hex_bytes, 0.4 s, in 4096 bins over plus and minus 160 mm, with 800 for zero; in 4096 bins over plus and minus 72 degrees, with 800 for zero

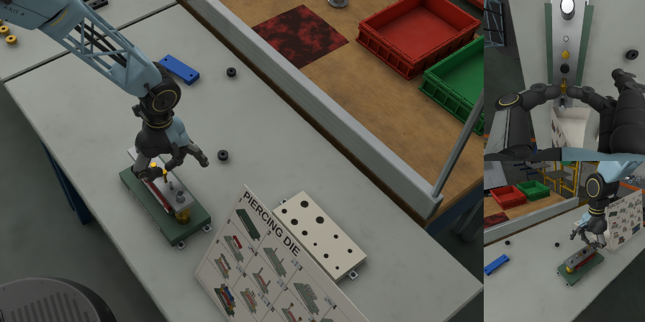R -182 1103 786, -4 100 -3, 80 5 60, 7, tips 0 -18 158, 30 94 176, 0 13 160, -30 95 176. Base. Camera 2118, 0 80 59, 100 0 0

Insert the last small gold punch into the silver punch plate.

7FC814934800800800FFF800800800800800800800800800800800800800800800
